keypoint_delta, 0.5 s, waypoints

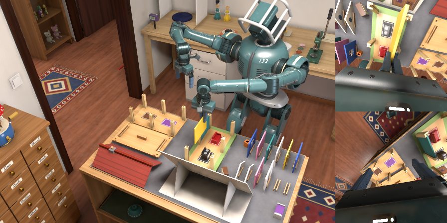R 22 1122 1573, 0 100 0, 59 0 -81, 110. L 106 1160 1285, 0 100 0, -87 0 49, 5. Base. Camera 1419, -4 65 76, 100 6 0

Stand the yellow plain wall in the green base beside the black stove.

R500500500 L462522521504500498495500503 B500500500
